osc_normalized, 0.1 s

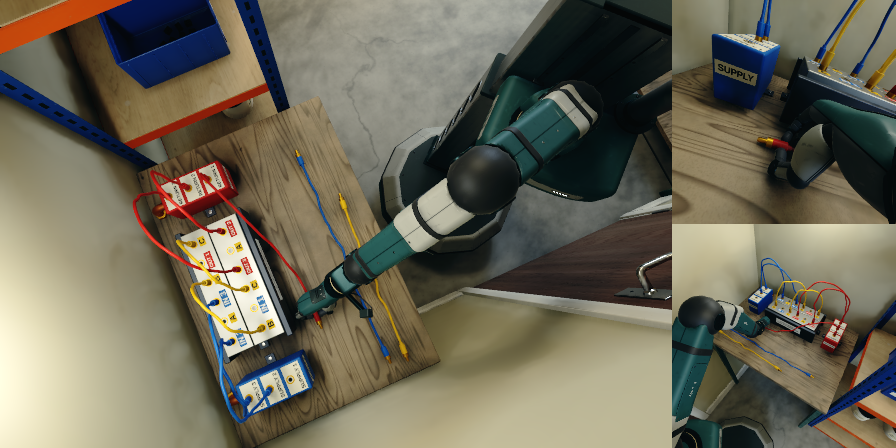R 645 -282 -3, 36 15 -92, 60 -79 11, 4, tips 18 32 106, 19 58 108, 6 43 74. Base. Camera 522 -269 1032, -11 -6 -99, -42 91 -1

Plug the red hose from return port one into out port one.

[0.000, 0.000, 0.000, 0.000, 0.000, 0.000, 1.00, 0.007, 0.044, -0.039, 0.009, -0.036, -0.041, 0.000, 0.000, 0.000, 0.000, 0.000, 0.000]
